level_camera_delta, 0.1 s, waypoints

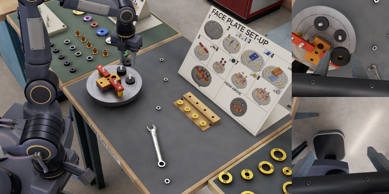R -198 736 414, 0 100 0, -35 0 -94, 110. L -80 867 1073, 0 100 0, 91 0 -42, 39. Base. Camera 1046, -1 70 71, 100 1 0

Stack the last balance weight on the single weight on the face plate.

R500500500 L504519515501499500490 B500500500
